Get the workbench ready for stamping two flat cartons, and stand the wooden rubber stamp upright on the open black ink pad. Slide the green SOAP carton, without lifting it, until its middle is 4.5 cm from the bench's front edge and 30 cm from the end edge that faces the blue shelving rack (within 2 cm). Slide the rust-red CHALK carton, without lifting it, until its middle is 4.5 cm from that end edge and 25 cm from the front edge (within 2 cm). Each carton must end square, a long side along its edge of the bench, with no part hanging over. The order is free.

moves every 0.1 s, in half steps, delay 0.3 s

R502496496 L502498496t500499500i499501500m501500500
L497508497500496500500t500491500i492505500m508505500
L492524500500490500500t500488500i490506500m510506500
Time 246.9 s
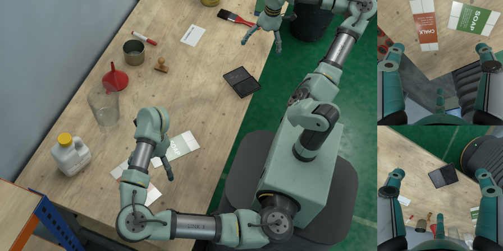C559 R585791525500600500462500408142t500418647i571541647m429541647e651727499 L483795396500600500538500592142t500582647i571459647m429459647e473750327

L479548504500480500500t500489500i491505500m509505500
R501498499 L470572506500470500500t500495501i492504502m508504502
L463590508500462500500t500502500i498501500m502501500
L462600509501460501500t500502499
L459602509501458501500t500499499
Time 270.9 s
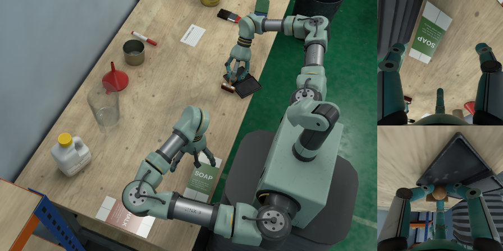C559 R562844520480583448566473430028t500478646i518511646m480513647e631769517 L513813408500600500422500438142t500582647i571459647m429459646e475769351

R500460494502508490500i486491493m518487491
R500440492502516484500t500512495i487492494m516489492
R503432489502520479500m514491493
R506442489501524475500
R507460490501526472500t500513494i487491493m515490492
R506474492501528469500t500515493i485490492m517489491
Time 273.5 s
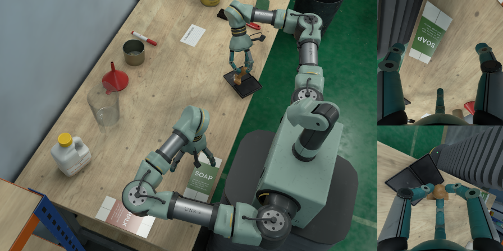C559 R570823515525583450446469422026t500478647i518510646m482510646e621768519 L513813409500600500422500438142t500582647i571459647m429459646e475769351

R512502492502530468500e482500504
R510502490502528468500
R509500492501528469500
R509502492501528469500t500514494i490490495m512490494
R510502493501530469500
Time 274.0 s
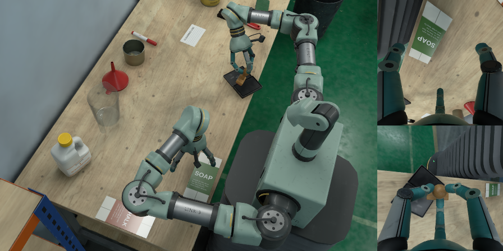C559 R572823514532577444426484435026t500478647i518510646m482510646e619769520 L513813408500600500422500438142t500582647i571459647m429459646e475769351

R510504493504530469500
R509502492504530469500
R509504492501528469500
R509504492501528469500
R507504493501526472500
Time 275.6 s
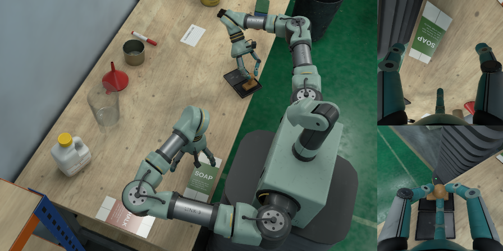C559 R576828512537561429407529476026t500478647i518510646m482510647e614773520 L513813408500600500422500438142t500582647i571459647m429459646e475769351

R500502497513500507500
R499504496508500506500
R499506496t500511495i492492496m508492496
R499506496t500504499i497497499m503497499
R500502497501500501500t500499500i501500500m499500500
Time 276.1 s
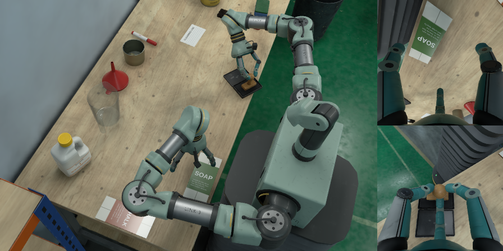C559 R576829512535566433406527478026t500478647i518510646m482510647e617772520 L513813408500600500422500438142t500582647i571459647m429459646e475769351

Rt500498500i502501500m498501500
Rt500497500i503502500m497502500
Rt500496500i503502500m496502500
Rt500492500i508505500m492504500
hold
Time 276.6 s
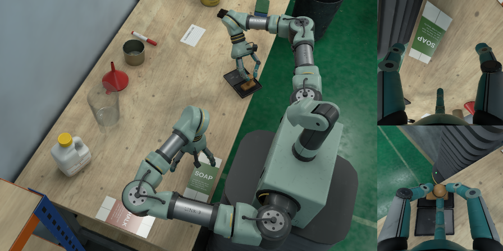C559 R576831512533568435406526478030t500476647i520511647m481511647e618773520 L513814409500600500422500438142t500582647i571459647m429459646e475769351

Ri505503500
Rt500499500
hold
Rm500501500
hold
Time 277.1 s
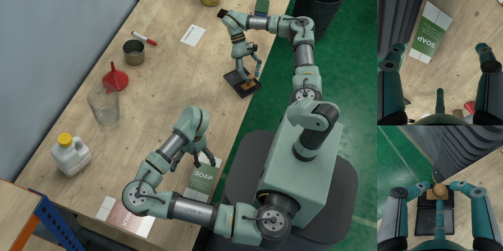C559 R576831512533568435406525478048t500468647i528516647m472515647e618773520 L513813408500600500422500438142t500582647i571459647m429459646e475769351

hold
R496482510t500495500i504503500m496503500
R488464522t500497500i503502500m497501500
R482444534506500503500t500490500i509506500m490505500
R481432535511500506500t500484500i515509500m485508500
R485432528524500510500t500477499i521512499m479512499
R491440517532500516500t500474499i523513499m477514499e527472499
R497448506538500519500t500473499i524514499m476514499e540476495
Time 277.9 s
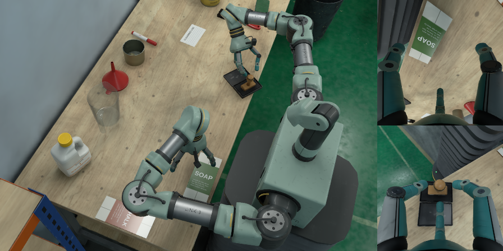C559 R573824517533569436405525479062t500461647i533519647m466519647e615771520 L513814409500600500422500438142t500582647i571459647m429459646e475769351

R499452501538500519500t500478500i518511500m481511500
R499452501538500519500t500488501i514508500m486508500
R499456501535500516500t500495501
R499464501528500515500t500496499m498501500
R499474499518500510500t500497499
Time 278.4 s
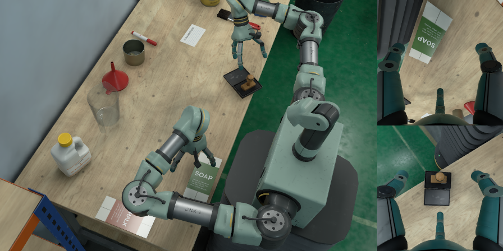C559 R571813521523587455403518484139t500422647i566539647m433539647e622765519 L513813408500600500422500438142t500582647i571459647m429459646e475769351

R499484499511500506500t500499499
R500492497
hold
hold
hold
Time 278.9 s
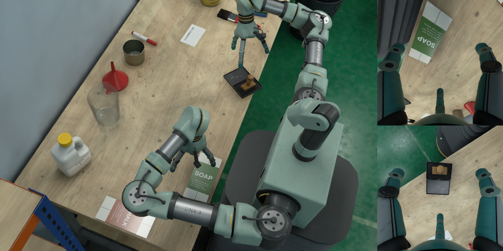C559 R570807522515595471402511487142t500417646i571541647m429541647e628763518 L513814408500600500422500438142t500582647i571459647m429459646e475769351

hold
hold
hold
hold
hold
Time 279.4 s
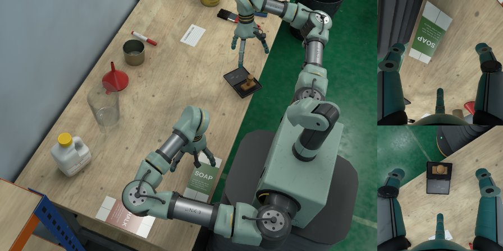C559 R570807522515595471402511487142t500418646i571541647m429541647e628763518 L513813409500600500422500438142t500582647i571459647m429459646e475769351

hold
hold
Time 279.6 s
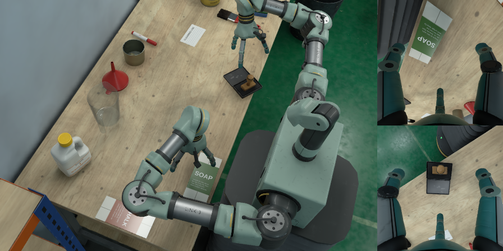C559 R570807522515595471402511487142t500418646i571541647m429541647e628763518 L513813408500600500422500438142t500582647i571459647m429459646e475769351

hold
hold
hold
hold
hold
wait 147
done
